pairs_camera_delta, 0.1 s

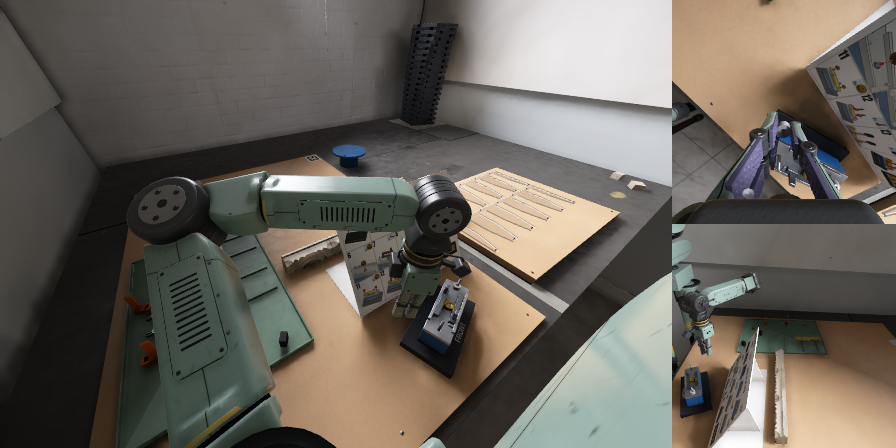R 142 168 477, -1 79 62, 11 -61 78, 15. Base. Camera 576, 0 -79 -62

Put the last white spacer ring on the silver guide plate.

position x=+49 y=+5 z=-9 rotation rx=+0.0 ry=+0.7 rz=-0.1 grip=-7
